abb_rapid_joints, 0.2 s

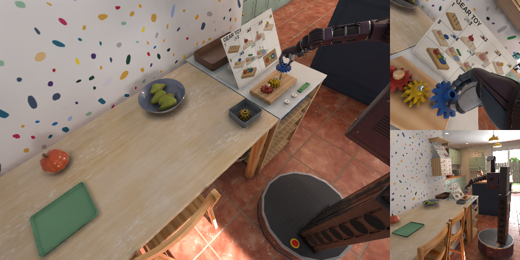R joints 81 55 -95 97 54 -52 52, 572 -224 133, 1 0 -100, 100 8 1, 17, tips 13 25 104, 20 55 105, 5 54 105, -8 34 48, -18 34 43. Torso joints 628. Base. Camera 54 601 809, 54 -24 -81, -54 -83 -11
MoveAbsJ [81.3,54.6,-95.0,97.3,53.8,-51.8,51.9], vmax, fine, tool0;
g_MoveTo 17.0;
Set_thumb [12.8,24.8,104.3];
Set_index [20.0,55.1,105.3];
Set_middle [5.2,53.8,105.2];
Set_ring [-8.3,34.3,47.7];
Set_little [-18.3,34.3,43.3];
Set_torso [627.8];
Set_base [0.0,0.0,0.0];

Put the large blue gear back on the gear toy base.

MoveAbsJ [81.0,54.6,-95.0,97.2,53.6,-51.6,52.0], vmax, fine, tool0;
g_MoveTo 2.4;
Set_thumb [13.9,35.7,101.2];
Set_index [18.9,47.9,103.5];
Set_middle [5.1,48.8,103.1];
Set_ring [-8.3,34.4,47.4];
Set_little [-18.1,34.4,43.3];
Set_base [0.0,-0.2,0.0];
